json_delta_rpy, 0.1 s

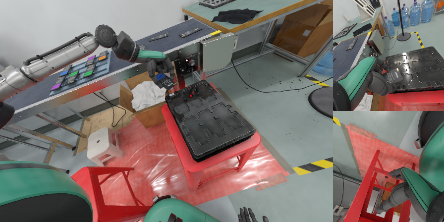R 315 -164 329, 92 38 9, 4 14 -99, 96, tips 15 -12 123, 21 106 124, 4 106 125, -13 107 122, -28 104 102. L 584 246 711, -15 -24 -96, -87 49 1, 26, tips 16 -18 124, 16 -74 125, 6 -45 63, -10 -42 56, -22 -42 51. Base. Head 28 26. Camera 298 40 976, 46 42 -78, 40 -88 -24

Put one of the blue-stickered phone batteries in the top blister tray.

{"left": {"position": {"x": 3.6, "y": -8.2, "z": -22.1}, "rotation": {"roll": 0.3, "pitch": 0.0, "yaw": -4.4}, "grip": 0.11}}
